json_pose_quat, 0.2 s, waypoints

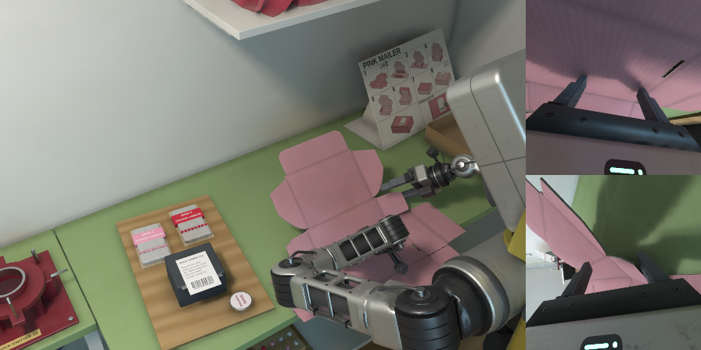R 543 -206 70, 56 61 -56, 1 -68 -73, 81. L 444 4 18, 51 2 -86, -3 100 0, 90. Base. Camera -254 689 1060, 67 -40 -63, -52 -85 -2
{"right": {"position": [0.543, -0.206, 0.070], "rotation": [0.383, -0.875, 0.113, -0.273], "gripper": 0.081}, "left": {"position": [0.444, 0.004, 0.018], "rotation": [0.262, -0.014, 0.965, 0.006], "gripper": 0.090}, "base": [0.000, 0.000, 0.000]}

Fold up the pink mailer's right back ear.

{"right": {"position": [0.526, -0.196, 0.080], "rotation": [0.350, -0.890, 0.102, -0.274], "gripper": 0.060}, "left": {"position": [0.443, 0.005, 0.011], "rotation": [0.256, -0.011, 0.967, 0.012]}}
